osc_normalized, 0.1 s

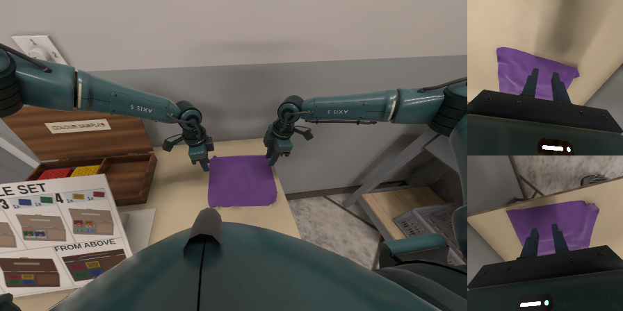R 465 -199 84, 0 11 -99, -100 1 0, 27. L 470 38 88, 0 -11 -99, 100 -1 0, 27. Base. Head -8 48. Camera 107 -11 526, 66 -9 -74, -14 -99 0

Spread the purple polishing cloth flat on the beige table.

[-0.060, 0.022, -0.019, 0.000, 0.001, 0.054, 0.50, -0.057, -0.005, -0.019, 0.014, -0.002, 0.070, 0.50, 0.000, 0.000, 0.000, 0.000, 0.000]
